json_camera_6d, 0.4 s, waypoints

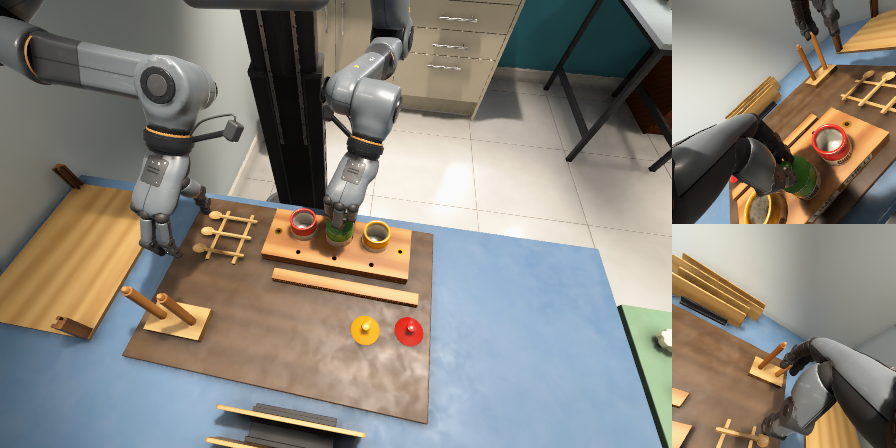R -248 7 531, 0 55 83, -41 76 -51, 72, tips 17 2 124, 28 91 124, 6 91 125, -13 40 67. L 5 -17 633, -4 57 82, 39 -75 54, 8, tips 17 -31 124, 24 -55 126, 6 -57 124, -14 -43 56. Base. Camera 631, 0 -55 -83
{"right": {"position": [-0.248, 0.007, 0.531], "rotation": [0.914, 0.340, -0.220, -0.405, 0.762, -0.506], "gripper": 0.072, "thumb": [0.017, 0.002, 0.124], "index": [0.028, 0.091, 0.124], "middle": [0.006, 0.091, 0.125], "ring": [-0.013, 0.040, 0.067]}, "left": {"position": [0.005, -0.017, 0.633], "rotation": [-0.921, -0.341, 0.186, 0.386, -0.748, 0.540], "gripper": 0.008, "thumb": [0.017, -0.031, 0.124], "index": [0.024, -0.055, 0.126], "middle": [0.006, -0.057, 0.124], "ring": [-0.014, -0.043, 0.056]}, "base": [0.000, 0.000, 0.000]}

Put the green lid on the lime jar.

{"right": {"position": [-0.248, 0.007, 0.531], "rotation": [0.914, 0.340, -0.220, -0.405, 0.762, -0.505], "gripper": 0.072, "thumb": [0.016, 0.002, 0.124], "index": [0.028, 0.090, 0.124], "middle": [0.006, 0.091, 0.125], "ring": [-0.013, 0.041, 0.066]}, "left": {"position": [0.005, -0.017, 0.633], "rotation": [-0.921, -0.341, 0.186, 0.386, -0.748, 0.540], "gripper": 0.007, "thumb": [0.017, -0.031, 0.124], "index": [0.024, -0.055, 0.126], "middle": [0.006, -0.057, 0.124], "ring": [-0.013, -0.043, 0.056]}, "base": [0.000, 0.000, 0.000]}
